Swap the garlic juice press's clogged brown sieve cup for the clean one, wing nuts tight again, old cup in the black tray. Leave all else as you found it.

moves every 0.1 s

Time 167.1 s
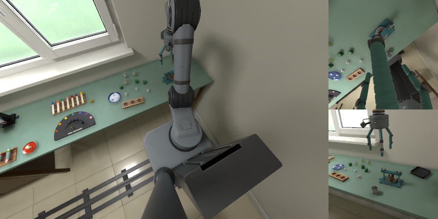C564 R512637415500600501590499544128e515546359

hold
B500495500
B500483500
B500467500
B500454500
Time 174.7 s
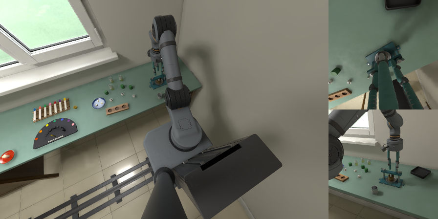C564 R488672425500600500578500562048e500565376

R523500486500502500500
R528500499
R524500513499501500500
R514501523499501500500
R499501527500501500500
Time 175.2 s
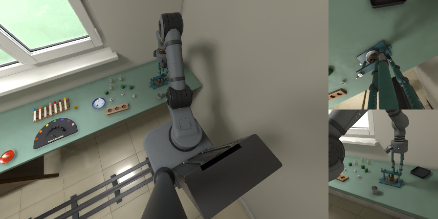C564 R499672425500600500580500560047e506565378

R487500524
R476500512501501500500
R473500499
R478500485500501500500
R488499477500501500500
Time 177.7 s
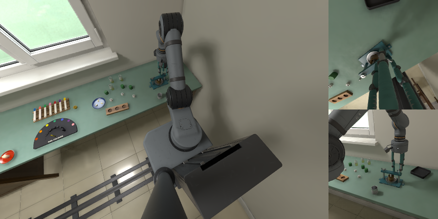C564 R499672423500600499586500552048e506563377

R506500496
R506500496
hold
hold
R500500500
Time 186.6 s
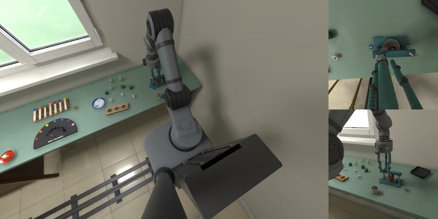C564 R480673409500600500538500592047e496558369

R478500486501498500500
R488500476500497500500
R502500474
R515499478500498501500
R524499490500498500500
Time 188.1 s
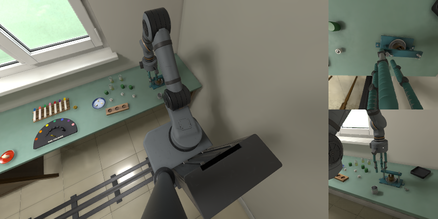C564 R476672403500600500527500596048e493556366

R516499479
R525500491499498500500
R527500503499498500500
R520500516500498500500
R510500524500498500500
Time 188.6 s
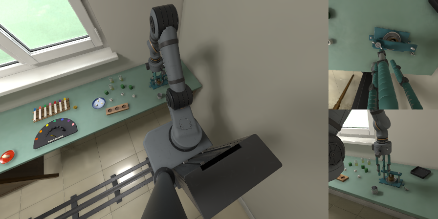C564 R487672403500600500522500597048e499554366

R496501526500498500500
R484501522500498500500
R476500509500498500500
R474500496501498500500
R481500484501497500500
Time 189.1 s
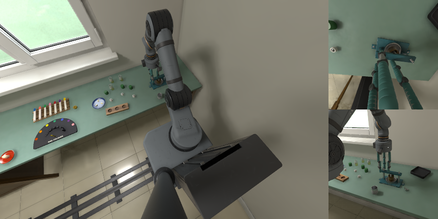C564 R477672408500600500518500598048e495558369

R491499476
R506499476500498500500
R517499481500498500500
R525500493500498500500
R526500505499498500500
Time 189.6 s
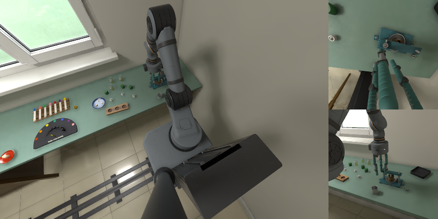C564 R484672400500600501514499599048e497553364

R519500517499498500500
R508501525500498500500
R494501524500497500500
R484500518
R480500508500498500500
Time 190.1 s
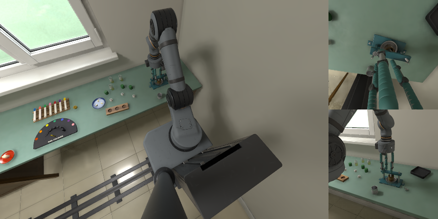C564 R483672410500600500510500599048e499558370

R481500499
R486500494501499500500
R492499494501499500500
R495500498
R495501502
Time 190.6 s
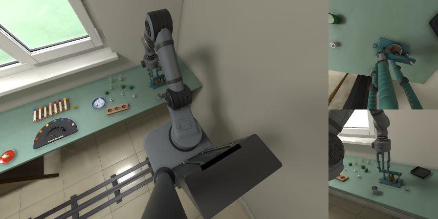C564 R477672409500600500509500600048e494558369

R494501504
R495500504
R497500503
hold
hold
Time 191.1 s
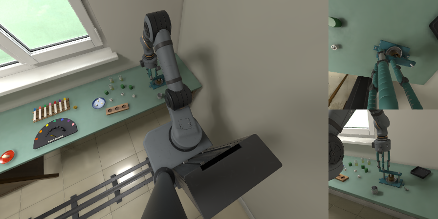C564 R476672410500600500509500600048e493560369

R500500500500500500460
R500500500500500500460
R500500500500500500460
R500500500500500500460
hold
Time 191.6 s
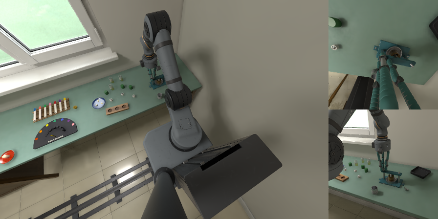C564 R476672410500600500509500600019e493560369

hold
hold
hold
hold
hold
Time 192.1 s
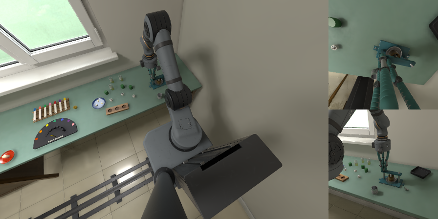C564 R476672410500600500509500600016e493559369

hold
R500498500
R500497500
hold
hold
hold
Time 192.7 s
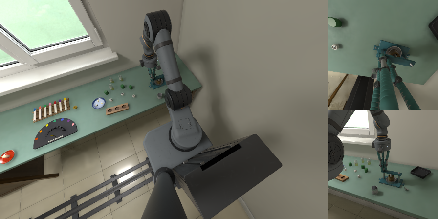C564 R476672410500600500509500600016e493559369

R500494500
R498489500
R488490502
R475497504
R465513507
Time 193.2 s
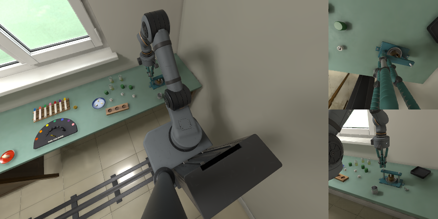C564 R470668411500600500509500600016e490559369

R462527508
R469539506
R478545504
R488541503
R495532502
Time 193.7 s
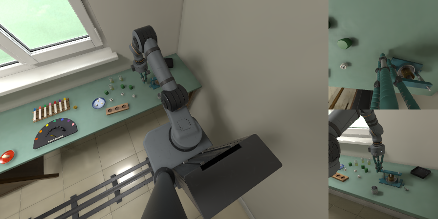C564 R457687414500600499509501600016e478576375

R498521501
R500513500
R500507500
R500505500
hold
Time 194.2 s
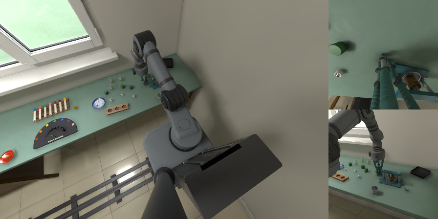C564 R456694414500600500509500600016e477580377

hold
R500500500
hold
hold
hold
R500500500500500500516
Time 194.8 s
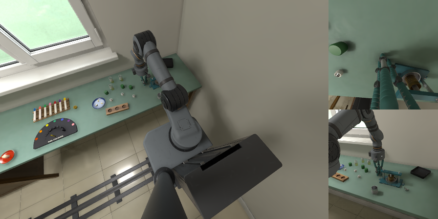C564 R456694414500600500509500600016e477580377

hold
hold
hold
hold
hold
R500499500
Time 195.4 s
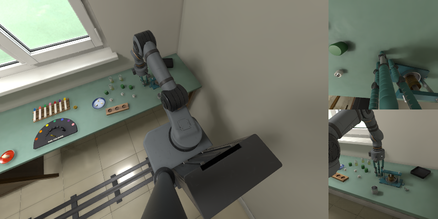C564 R456694414500600500509500600032e477580377

R500497500
R501494500
R501490499
R501484499500498500527
R501476500500494500500
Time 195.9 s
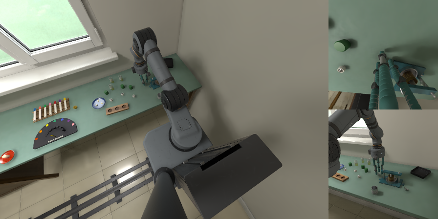C564 R456689414499600500506500600036e478577375

R505467502500490500500
R514460502499487500500
R525459503499484500500
R535465504500482500500
R543476505500482500500
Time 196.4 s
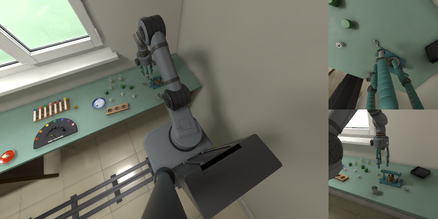C564 R468669415499600501478499598059e488564371

R548489506499483500500
R547500506499484499500
R537509505500487499500
R524514503500491500500
R511515501
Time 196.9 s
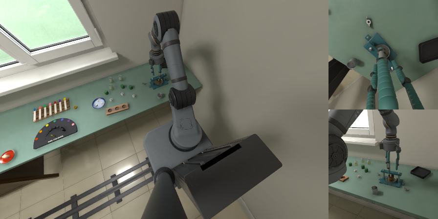C564 R488672417499600500456500590059e502561373

R503513500
R500510499500500499500
R499506500500500499487
R499504500
hold
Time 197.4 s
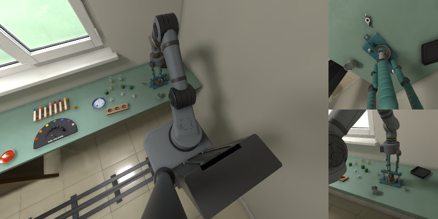C564 R488676417500600500456500590049e501564375

R500501500
R500500500500500500460
R500500500500500500460
R500500500500500500460
R501500500500500500490
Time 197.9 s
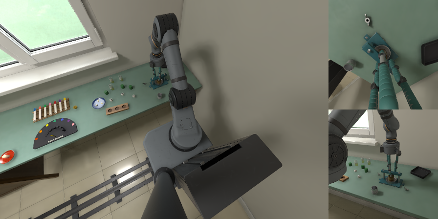C564 R488676417500600500456500590037e501564375

R501500500500500500490
R501500500500500500490
hold
R501499500
R500498500
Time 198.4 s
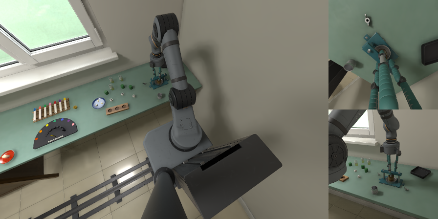C564 R488676417500600500456500590036e501564375

R500497500
hold
hold
hold
R501495500
R501489500
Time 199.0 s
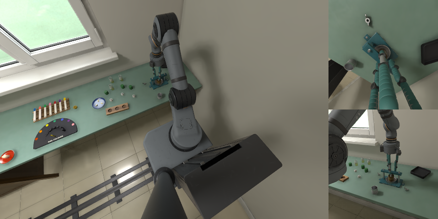C564 R488674417500600500456500590036e502563374

R501483500
R499482502
R494489511
R488500522
R482516530
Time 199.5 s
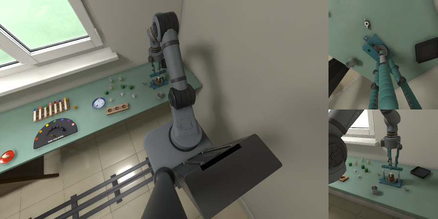C564 R485668422500600499456501590036e500564375

R479530535
R480539534
R483542530
R489538520
R494531512
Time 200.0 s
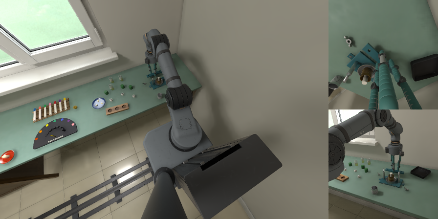C564 R477685436501600498456502590036e493591386

R497520506
R498512502
R499507500
R500505500
hold
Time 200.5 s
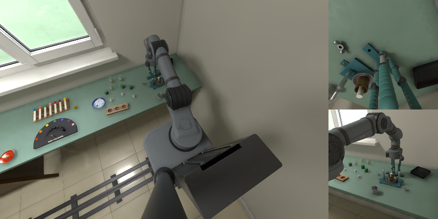C564 R476694439500600500456500590036e492597388

R500502500
hold
hold
R500500500
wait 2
R500500500
R500500500500500500515
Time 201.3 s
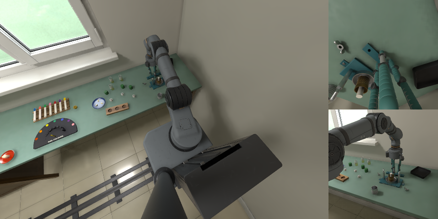C564 R476694439500600500456500590036e492597388

hold
hold
hold
hold
hold
R500499500
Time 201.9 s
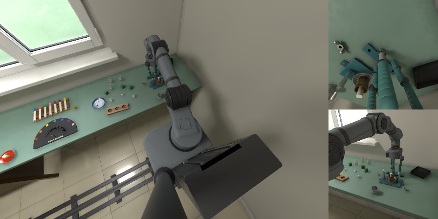C564 R476694439500600500456500590051e492597388

R500495500
R501487499500500500486
R502476497
R505466492
R510461481
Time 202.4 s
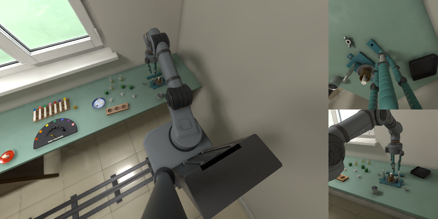C564 R477682436500600500456500590037e494587386

R517463470
R522472461
R524485459
R520499465
R514509475
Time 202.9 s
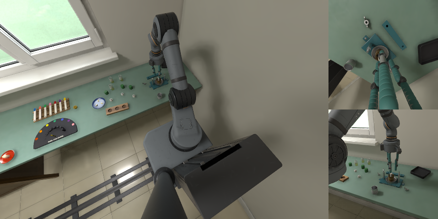C564 R487673418500600501456499590037e501563375

R507515488
R502515497
R499512500
R499508500500500500488
R500504500
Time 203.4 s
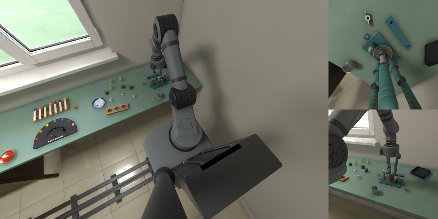C564 R488680416500600500456500590033e501565376

hold
R500501500
R500501500500500500475
hold
hold
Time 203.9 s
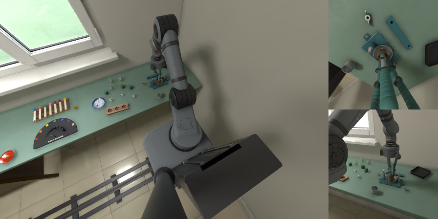C564 R489680416500600500456500590016e501565376

hold
hold
hold
hold
R500499500
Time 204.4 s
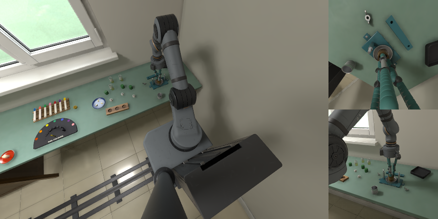C564 R489680416500600500456500590015e501565376

R500497500
hold
hold
hold
R500493500
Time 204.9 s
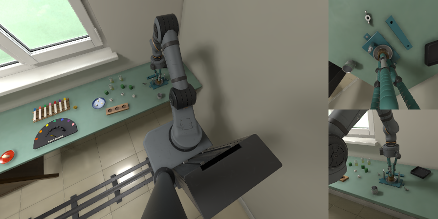C564 R489679416500600500456500590015e502564376

R500484500
R500476500
R501473498
R504479492
R508488483
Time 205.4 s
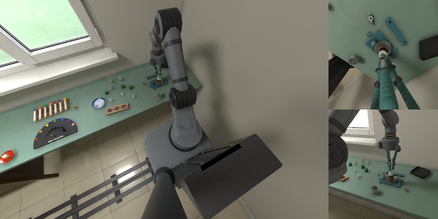C564 R490668413500600501456499590015e504558370

R514500473
R517510466499500500500
R516521468
R512529475
R507529486
